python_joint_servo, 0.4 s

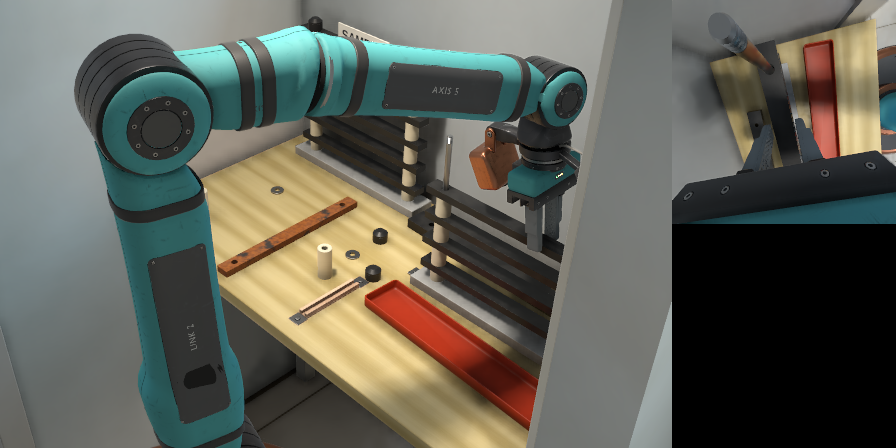R joints 17 -8 114 -8 72 -103, 541 -176 206, 0 -15 -99, -100 1 0, 32. Camera -393 -704 945, 57 59 -57, 72 -69 0
arm.servo_j([0.291, -0.146, 1.993, -0.148, 1.252, -1.805])
arm.gripper.move(0.032)

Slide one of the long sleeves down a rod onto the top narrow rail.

arm.servo_j([0.286, -0.147, 1.992, -0.148, 1.256, -1.801])
arm.gripper.move(0.047)
